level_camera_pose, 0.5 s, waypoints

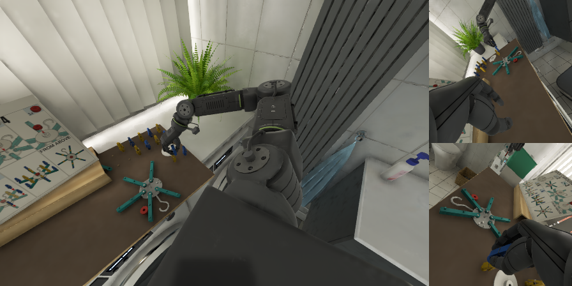R -176 472 398, 0 100 1, -87 1 -49, 6, tips 13 28 104, 20 47 105, 6 46 105, -8 35 47, -18 35 42. L -519 379 -58, 0 100 1, -46 1 -89, 14, tips 12 -21 104, 12 -58 105, 6 -36 62, -8 -34 55, -18 -33 50. Base. Head -63 47. Camera 584, 0 73 69, 100 0 0
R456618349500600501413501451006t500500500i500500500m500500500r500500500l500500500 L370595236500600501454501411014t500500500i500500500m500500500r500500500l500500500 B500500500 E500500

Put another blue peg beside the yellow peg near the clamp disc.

R468634348500600499427500431000t501513496i498494497m499494497 L370595236500600501454501411013r500500499
